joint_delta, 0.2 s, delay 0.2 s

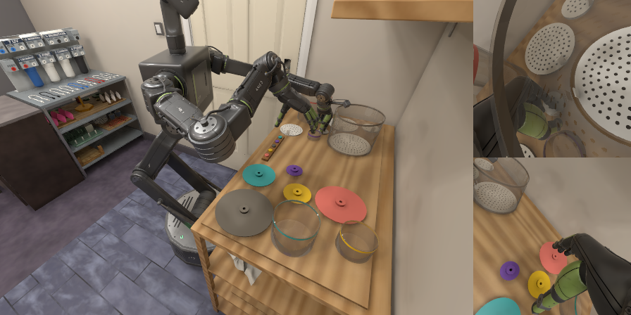R joints 88 44 -70 118 62 -94 68, 480 -142 254, 0 1 -100, 100 1 0, 96, tips 15 -12 123, 21 106 124, 4 106 125, -13 107 122, -28 104 102. L joints 73 18 -76 45 49 -85 90, 649 225 34, -11 -21 -97, -46 -86 24, 9, tips 15 -30 124, 15 -64 125, 7 -44 74, -10 -40 66, -21 -39 60. Torso joints 406. Base. Camera 436 -818 635, -19 76 -62, 98 22 -3

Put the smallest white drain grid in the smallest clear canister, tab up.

Rt500500500i500500500r500500500l500500500 L500503501506500497502491t500493500i500506500m500500500r500500499l500500500
